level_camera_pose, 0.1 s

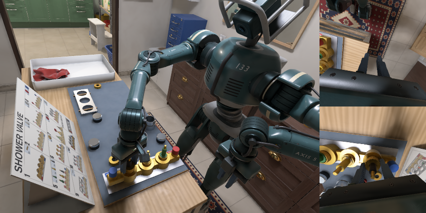R -32 573 411, 0 100 -1, -66 0 -75, 41. L 274 505 339, 0 100 0, 54 0 -84, 24. Base. Camera 649, 8 59 80, 99 -13 0
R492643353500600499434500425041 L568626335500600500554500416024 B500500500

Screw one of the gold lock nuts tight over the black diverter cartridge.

R492643353500600499431500427030
